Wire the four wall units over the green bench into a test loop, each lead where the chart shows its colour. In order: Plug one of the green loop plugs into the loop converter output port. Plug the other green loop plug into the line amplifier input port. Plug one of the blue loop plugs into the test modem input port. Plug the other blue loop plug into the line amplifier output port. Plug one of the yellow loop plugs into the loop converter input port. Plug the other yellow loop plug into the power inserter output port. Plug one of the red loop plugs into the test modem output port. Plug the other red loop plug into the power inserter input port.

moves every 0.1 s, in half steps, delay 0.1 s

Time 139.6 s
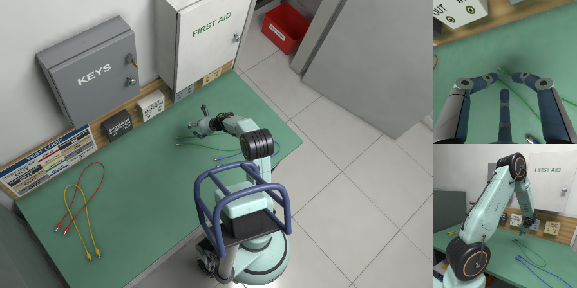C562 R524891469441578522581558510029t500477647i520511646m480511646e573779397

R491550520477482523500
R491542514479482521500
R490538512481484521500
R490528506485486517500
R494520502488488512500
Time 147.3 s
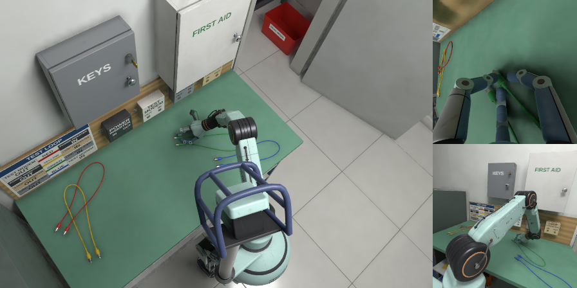C562 R510917470426567489566575511019t500481647i517501644m483501644e568808424

R496514498t500505500i496506502m504506502
Rt500500499i496506502m500509502
Rt500500499i496506502
Ri495505502
hold
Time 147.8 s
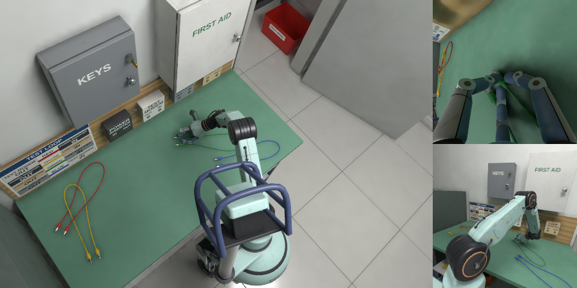C562 R510917470426566489566575510015t500481646i512499645m485500644e568808424

Ri496505502
Ri495505502
Ri499507501m500509503
Rt500504499i495505499m504507501
Rt500506498i494503498m506505500
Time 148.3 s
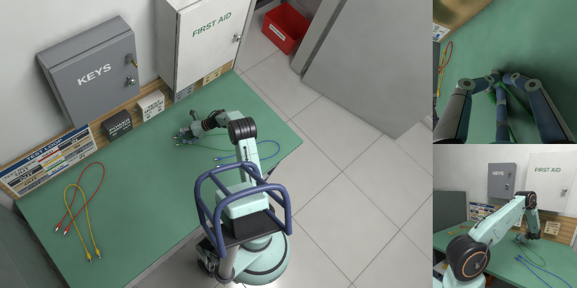C562 R510918470426566489566575510013t500481647i510499645m485500643e568808424

hold
R496506500
R496496500
R496482500
R498468500i495500498m506502499
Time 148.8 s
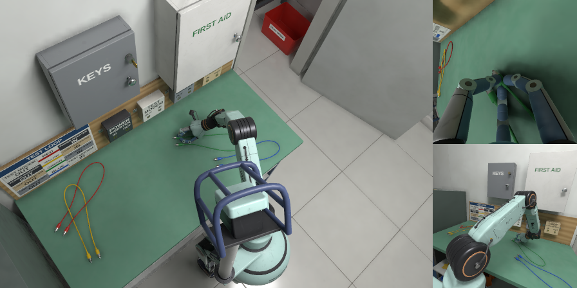C562 R509916470426567489566574510007t500486645i507502645m487504645e567807423

R500460498t500502500i494499498m505500499
R502464498t500503499i495499498m504499499
R500472500t500504498i495498497m504499498
R500480502t500501502i500501503m500501503
R500488500
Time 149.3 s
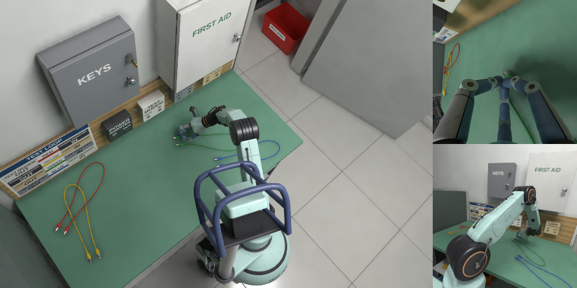C562 R509908469426567489566574510001t500488645i504502644m491505644e568801420

Rt500501502m501500502
Rt500504500m504498500
Rt500505500m505497500
Rt500506500m505497500
Rt500506499m505497499
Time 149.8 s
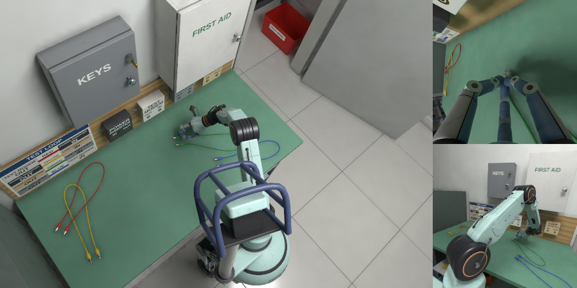C562 R509907469426567489566574510000t500491648i505503648m492504648e568801419

R504500500t500501499i497498498m503499498
R520496503t500496499i501500499m498501498
R536492507t500490499i509504499m492505499
R544490506t500487499i513507499m489507499
R542492504i513507500
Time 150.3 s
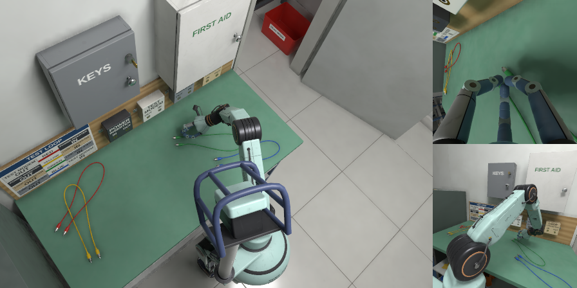C562 R516905470426567489566574510014t500483647i511506647m487507647e572800419

R534494505i508505500
R522496503m497502500
R510498502
R504500502
hold
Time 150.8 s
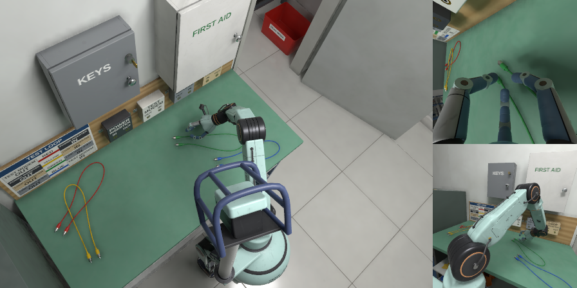C562 R521904471426567489566574510028t500478646i519511647m481511646e575799419

R500500500
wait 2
R484504499500498498500
R466508497500496496500
R454510496502496496500
R452512494502494496500
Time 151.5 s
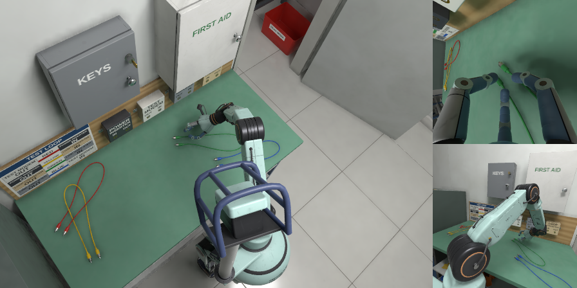C562 R517905471428568488567573512029t500478646i519511647m481511647e571800419

R458520494500494494500
R468526497500496496500
R482528499502498498500
R492530498
R498530500500500500500
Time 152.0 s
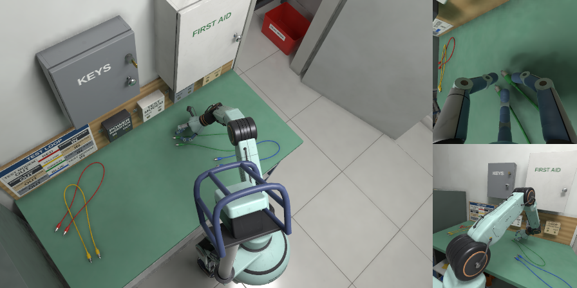C562 R508912470431571485569571515029t500478646i519511647m481511646e566805421

R500530500
R500528500
R500526500
R498522498t500504500i497502501m503503501
R496518498m503505502
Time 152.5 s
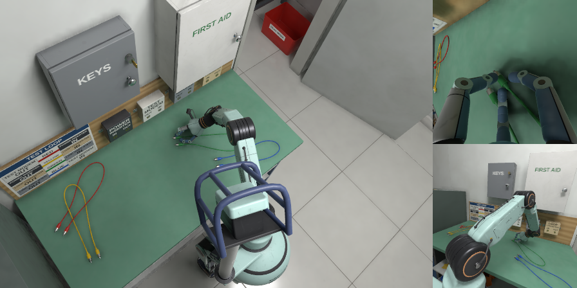C562 R509917470431570485569571515024t500478646i518503644m481503644e566808423

Rt500504501i497506503m503506503
Rt500504500i497506503m503507503
Rt500499500i497506503m498509503
Ri496505502
Ri495505502
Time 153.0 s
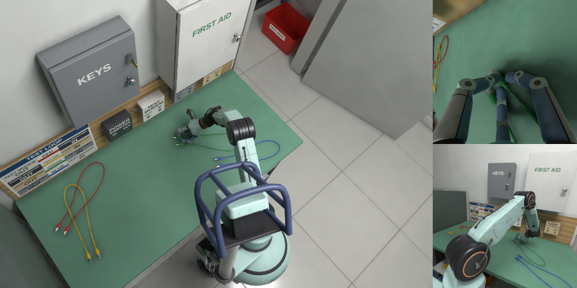C562 R508917470431570485569571515017t500480647i514500645m484501644e566809423

Ri495505502
Ri495505502
Ri495504502
Rt500503499i497505500m502508502
Rt500506497i494503497m506505500
